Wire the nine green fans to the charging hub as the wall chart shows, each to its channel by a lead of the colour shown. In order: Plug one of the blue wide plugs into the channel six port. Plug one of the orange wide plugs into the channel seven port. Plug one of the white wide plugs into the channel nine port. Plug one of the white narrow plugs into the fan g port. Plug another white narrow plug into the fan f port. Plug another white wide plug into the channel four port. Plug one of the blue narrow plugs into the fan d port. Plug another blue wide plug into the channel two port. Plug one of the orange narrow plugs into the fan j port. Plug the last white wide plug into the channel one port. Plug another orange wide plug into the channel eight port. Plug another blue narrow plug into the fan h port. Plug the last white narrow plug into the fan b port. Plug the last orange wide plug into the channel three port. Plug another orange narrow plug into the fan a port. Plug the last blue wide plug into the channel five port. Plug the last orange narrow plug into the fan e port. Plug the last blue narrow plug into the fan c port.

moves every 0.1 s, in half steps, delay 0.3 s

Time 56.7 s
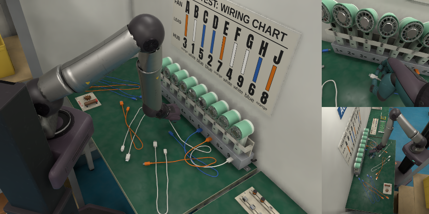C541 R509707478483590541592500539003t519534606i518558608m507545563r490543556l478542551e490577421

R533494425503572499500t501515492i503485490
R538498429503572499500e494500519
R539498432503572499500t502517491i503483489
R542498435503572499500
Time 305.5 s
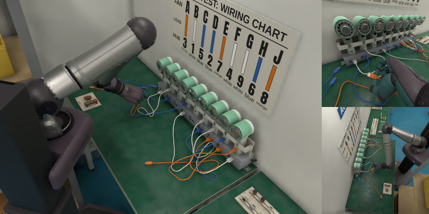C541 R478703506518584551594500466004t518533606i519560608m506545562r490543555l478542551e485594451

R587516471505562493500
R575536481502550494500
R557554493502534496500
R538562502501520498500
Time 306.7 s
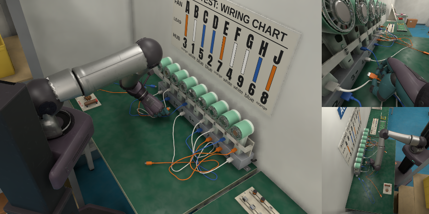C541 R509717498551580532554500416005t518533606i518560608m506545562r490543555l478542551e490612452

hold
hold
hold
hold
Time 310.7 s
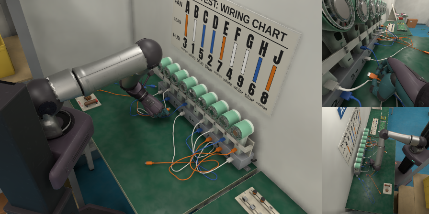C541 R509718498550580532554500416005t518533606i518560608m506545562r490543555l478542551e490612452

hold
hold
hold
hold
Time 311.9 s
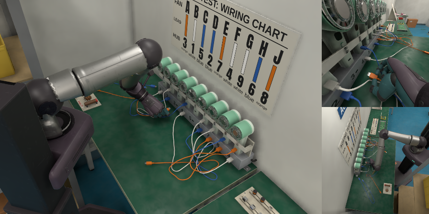C541 R509718498551580532554500416005t518533606i518560608m506545562r490543555l478542551e490612452

R524498516
R516498509
R509498506e503510497
R506496502500502500500e504508495
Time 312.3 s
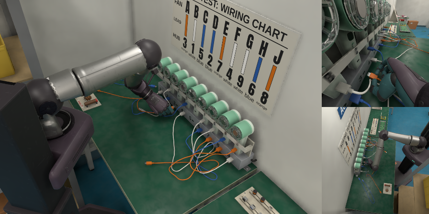C541 R515718502551580531555497416005t518533606i518560608m506545562r490543555l478542551e489613453

R504494502502506501500e503508497
R504492502502508501500e500502500
R504490502504510502500t500509496i502490495
R506488502504510502500t501511495i502488494
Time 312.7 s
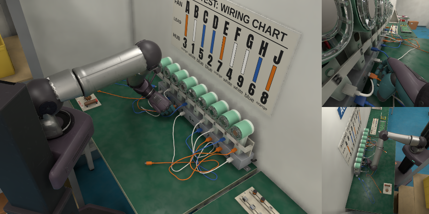C541 R517718504551580531554497416005t518533606i518560608m506545562r490543555l478542551e489614453

R506488502504510502500t502513494i503486493
Rt502514492i503485491
Rt503516491i503483489
Rt503517490i500482488
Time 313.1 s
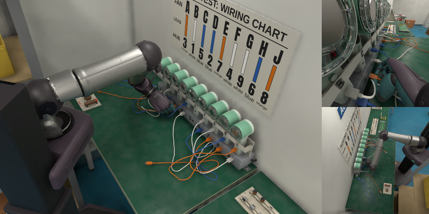C541 R517717504552580529550499414004t517533606i518560608m506545562r490543555l478542551e490615453

hold
hold
Ri503481488
hold
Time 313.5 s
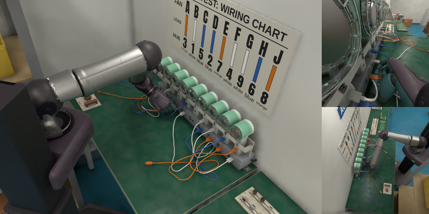C541 R518716504553580529548500412004t516534606i519560609m506545562r490543555l478542551e490614453

hold
hold
hold
hold
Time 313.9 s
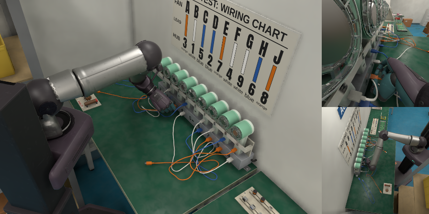C541 R518716504553580529548500412004t516534606i518559609m506545562r490543555l478542551e490614453

hold
R504498502
R506498502
R509496504
R510496506
R512496507
R512498507
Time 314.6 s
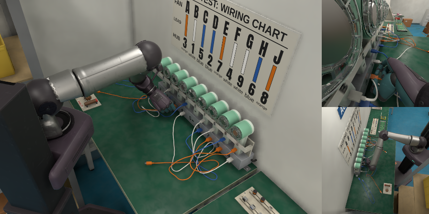C541 R518716504553580529548500412003t516534606i518559609m506545562r490543555l478542551e490614453

R514498508
R515498510
hold
hold
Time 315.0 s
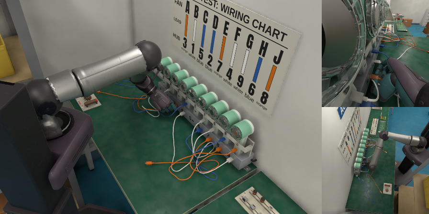C541 R518716504553580528548500412003t516534606i518559609m506545562r490543555l478542551e489615453

hold
hold
R502498501
R499498497t504517491
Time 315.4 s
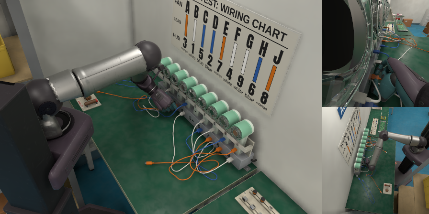C541 R519716505553580529548500412003t515534605i518560609m506545562r490543555l478542551e489615453

Rt504511495i503487491m500499503r500499502l501499502
R499498497t502500499i500499496m500498507r500498506
Rt502493501i499508498m500500508r500498509l501497507
Rt501493500i498509499m500500509r500498507l500498504
Rt501491502i499509501r500499505
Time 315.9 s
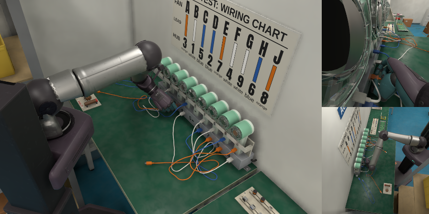C541 R519716505553580529548500412003t516534605i519560609m506544564r490543557l478542552e489615453

Rt500493501i499504501r500500502l500500502
Ri500501500
R496496498t500497500i500499500r500500501
R488486493t500499500l500500502
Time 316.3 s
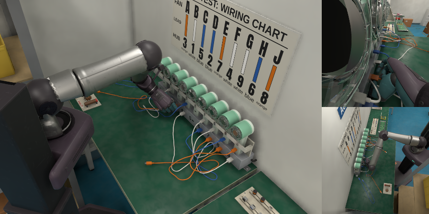C541 R519715505553580529548500412016t517526606i517569608m506544574r490540565l478539556e489614453

R476474484
R456462471t500502500
R434456460500496500500t500505500i500498500
R411456468499478502500t500505499i501496499m500500499r500500499l501500499
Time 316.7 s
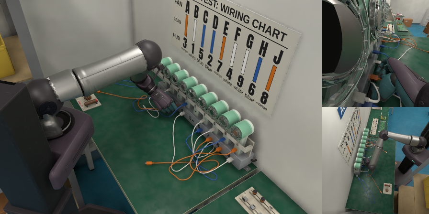C541 R518714505553580529548500412020t517522607i517569608m506544574r490540566l478539559e489614453

R396460486497458503500t500503500i500499500m499500500r500500499l501500500e492446493
R389468509496436505500t500504498i501496498m500500499l501500499e487448499
R389474528494422504500t500501500i500501500m500500501r500500501l500500501e487452501
R392480538494414504500
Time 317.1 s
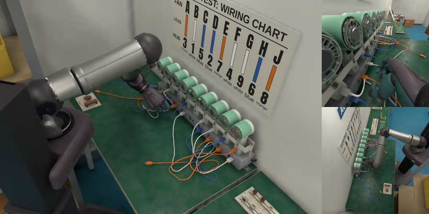C541 R508708500551580532553500415014t517526606i517566607m506544574r490540566l479539559e490607451

R394486543494410504500t500498501
R394492543492408503500
R393500545492408503500
R393506545492408503500r500500499e486482507
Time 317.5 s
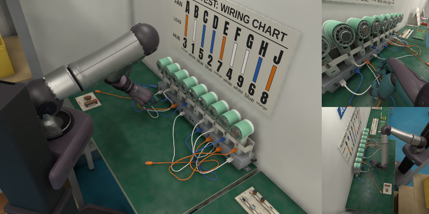C541 R489704505531582547584499445013t517528606i518567607m506544574r490540567l479539560e487599451

R393512545493410501500e490490509
R395514546493410501500e490492509
R395514546492408499500e489494511
R394516548493408497500
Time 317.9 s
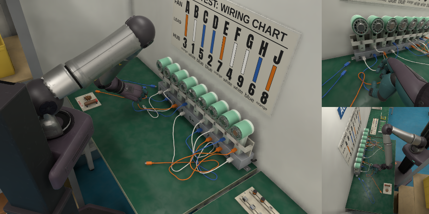C541 R471704514504585552600500494014t517527606i518567607m506544575r490540566l479539560e484593453

R394516548493408497500
R394518548495410496500
R396520548495410496500
R396522548496412494500
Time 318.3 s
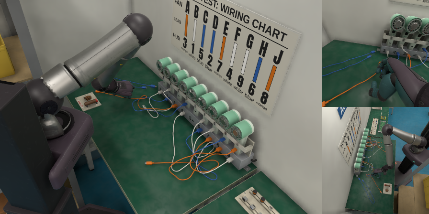C541 R453707521479588543590500544014t517527606i518567607m506544575r490540566l479539560e482592455

R401520546496414494500
R417516540498428495500
R439512529497446497500
R465506518498468499500
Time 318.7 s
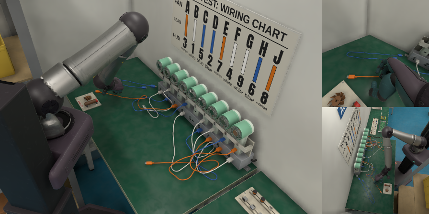C541 R435711529464590526557500582014t517527606i518567607m506544575r490540566l479539560e479593459

R484502508
hold
hold
hold
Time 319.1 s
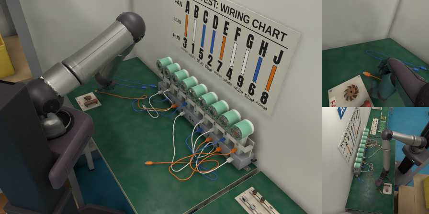C541 R425713533460591512531501595014t517527606i518567607m506544575r490540566l479539560e476595464

R491510511t500502500i500499500m500500499l500500499
R480520522t500504499i500496499m500500497r500500498l500500498
R473534530503500499500t500502500i500499500m500500499r499500500l500500499
R475540531t500499500m500500501r500500501
R483540521l500500501e490546524
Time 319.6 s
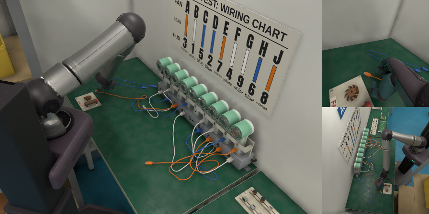C541 R425713534460591512530501595014t517527606i518567607m506544574r490540566l479539560e476596464

R491534511e498542514
R497522501
hold
hold
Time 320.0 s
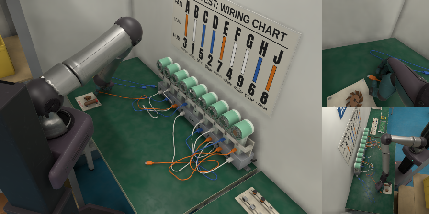C541 R421719539460591513530500595012t517528606i518566607m506544574r490540566l478539559e473602469

hold
Rt500505500i500496500
hold
Ri501496500
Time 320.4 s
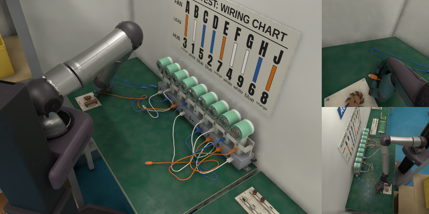C541 R420722539460591513530500595013t518527606i518566607m506544574r490540566l478539560e473605470

R498502499i501495500
Rt500502500
Rt500498500i500496500
Rt500496500i500495500
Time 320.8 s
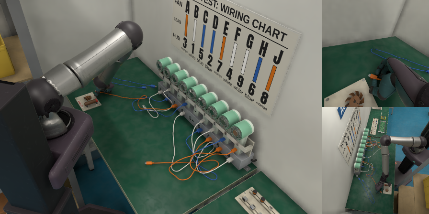C541 R420722539460591513530500595006t518532606i518562607m506544574r490540566l478539560e473605470

Rt500502499i500497499r500500499
Rt501510496i502493495m500500497r500500497l501500498
Rt502517493i503488492
Rm500500497r500500497l501500497
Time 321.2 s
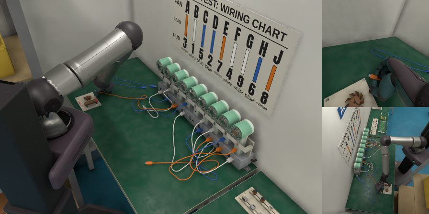C541 R420722539460591513530500595005t518531606i518557608m506544574r490540566l478539560e473605470

Rt501513494i502488493m500500497r500500497
Rt501514492i503486492m500500497r500500497l501500498
Rt501516491i503485490m500500497r500500497l500500498
Rt501514493i501486492m500500497r500500497l500500498
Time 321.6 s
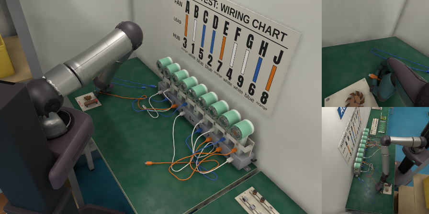C541 R420722539460591513530500595002t518534606i518558607m506544571r490540563l479539557e473605470

Rt501515492i502484491m500500497l500500498
R501498498t502516491i503484490m500500497r500501497l500501498
R501488498m500500497l500501498
R501474498i503484489l500501498
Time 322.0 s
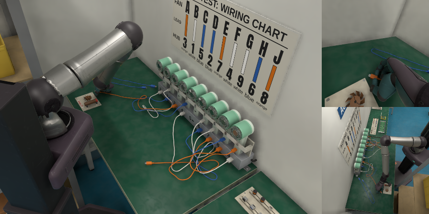C541 R420722539460591513530499595002t518534606i519558608m506544567r490540560l479540554e473605470

R503450497500504500500t501515491i503485490m500501498r499501499
R509432495500510500500t500510494i502489493m500501498r499501499l500501498
R523436490499528502500t500507496i501492495
R542452482501546503500r500501499l500501499
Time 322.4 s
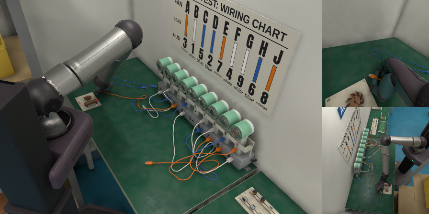C541 R420720539460591513530500595002t518534606i518558608m506544564r490541557l478541552e473604470

R555470477501560503500r500502499
R563480474501568503500t501509495i502491494
R565486473502570501500t501510494i503489493e489484500
R565488473502572501500t501512493i503487492e490490503
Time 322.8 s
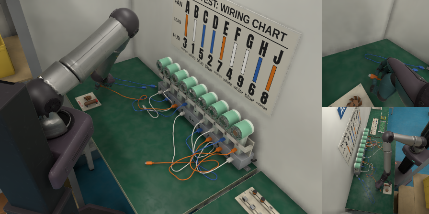C541 R424711538462590520545500589003t518534606i518558608m506545562r490542556l478542550e471593468

R563488474502572501500t501514493i502486491e489494506
R563488474502572501500t501515492i500485490e488496508
R563490474502572501500t502516491i504484489e490500509
R563492474502572501500e492504510
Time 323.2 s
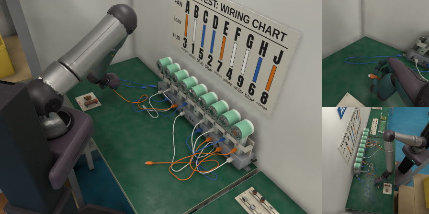C541 R435708534471589534576500565002t518534606i520558608m506545562r490543556l478542550e469590467

R563492474502572501500e494508509
R562490475502572501500e494510509
R562490475503572499500e496514509
R561490477501572498500
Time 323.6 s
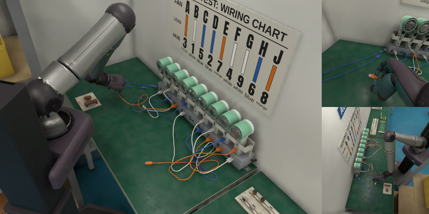C541 R446706531486589544596500529002t518534606i518558608m506545562r490543556l478542550e468589468

R561490477501572498500
R561490477502572501500
R562490475503572499500
R562490475503572499500t501515492i503485490
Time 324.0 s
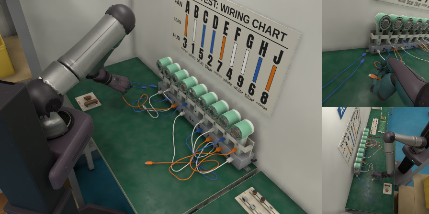C541 R457705527505588547599500489002t518534606i518558608m506545562r490543556l478542550e467591469

R561490477501572498500t501513493i503486491
R562488480501572498500t501511494i502488492e515526500
R570490487501568498500t501507497i501492495
R577494497501560498500t501506497
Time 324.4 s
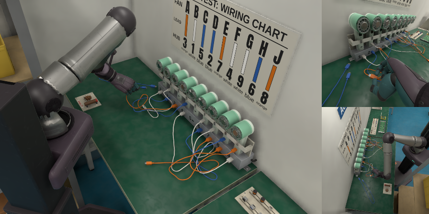C541 R468703523524587542587500450002t518534606i519558608m506545562r490543556l478542550e468593470

R580496511501546498500
R578500521501532498500
R567502525501518498500
R555502524
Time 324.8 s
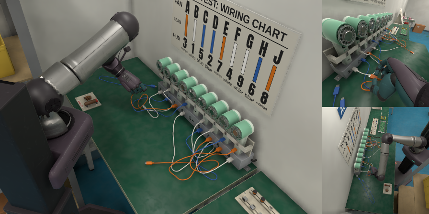C541 R480702521539587531563500422002t518534606i519558608m506545562r490543556l478542550e470597470

R536500519
hold
hold
R500500500502500501500
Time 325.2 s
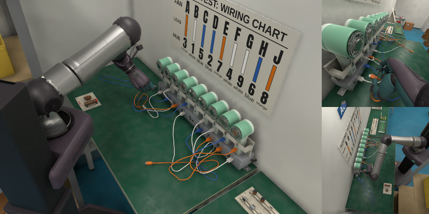C541 R491702525542587526554499416002t518534606i519558608m506545562r490543556l478542550e472602470

hold
hold
hold
hold
hold
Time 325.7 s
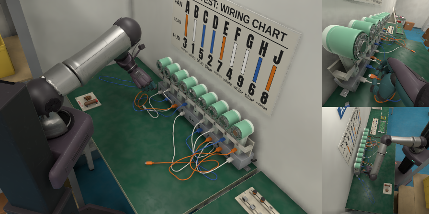C541 R493702526542587527554500416003t518534606i519558608m506545562r490543556l478542550e472602470

R515500506498500499500
R528500516
R540500523
R543500526498502499500
R538500522
R528500516
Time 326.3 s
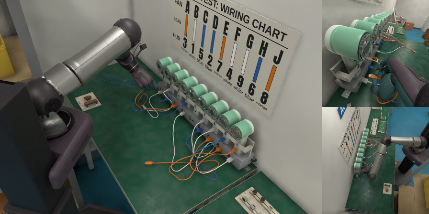C541 R495703528542587526554499416003t518534606i519558608m506545562r490543556l478542550e472603471

R520498510
R512496507
R507496503501502498500
R504496502503504499500
